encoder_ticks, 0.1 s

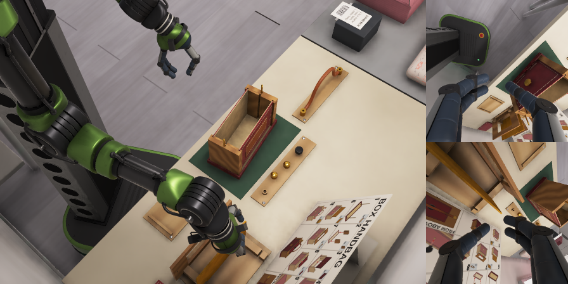R joints 15 -1 94 -5 -66 -124, 511 -280 962, 15 44 -89, -47 82 33, 23, tips 0 -21 145, 12 20 147, -12 20 147. L joints -35 -44 125 -34 -45 -116, 257 135 979, 12 -18 -98, 98 15 9, 28, tips 0 23 145, 12 -22 146, -12 -22 146. Torso joints 835. Base. Camera 587 -662 2039, -15 48 -86, 97 23 -4
2221,2040,3116,1995,1294,634,23,0,-21,145,12,20,147,-12,20,147,1644,1548,3472,1666,1537,732,28,0,23,145,12,-22,146,-12,-22,146,835,0,0,2048

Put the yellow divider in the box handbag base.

2216,2034,3120,1933,1332,420,23,0,-21,145,12,20,147,-12,20,147,1644,1548,3472,1666,1537,732,28,0,22,145,12,-22,146,-12,-22,146,835,0,0,2048
